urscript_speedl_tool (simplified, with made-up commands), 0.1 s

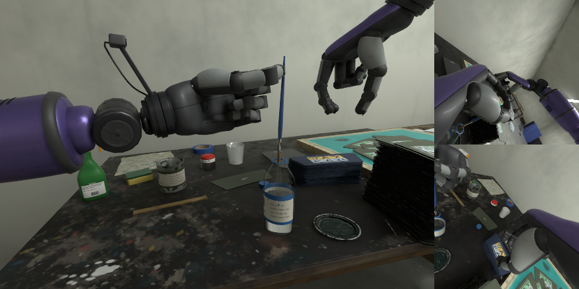R 354 74 615, 0 100 -1, -61 1 79, 50, tips 26 44 218, 41 120 220, 11 120 219, -17 70 116, -37 68 105. L 133 -19 452, 93 -17 -33, -33 0 -94, 0, tips 29 -74 196, 32 -94 197, 12 -79 111, -18 -74 99, -38 -73 90. Camera 338, -2 26 97, 100 6 0

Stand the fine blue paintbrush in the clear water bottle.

right: speedl(in_tool([0.000, 0.000, 0.000, 0.00, 0.00, 0.00]), a=5)
right: rq_move(179)
right: set_thumb([0.000, 0.000, 0.000])
right: set_index([0.000, 0.000, 0.000])
right: set_middle([0.000, 0.000, 0.000])
right: set_ring([0.000, 0.000, 0.000])
right: set_little([0.000, 0.000, 0.000])
left: speedl(in_tool([-0.156, -0.004, -0.029, 0.00, 0.00, 0.00]), a=5)
left: rq_move(255)
left: set_thumb([0.000, 0.000, 0.000])
left: set_index([0.000, 0.000, 0.000])
left: set_middle([0.000, 0.000, 0.000])
left: set_ring([0.000, 0.000, 0.000])
left: set_little([0.000, 0.000, 0.000])
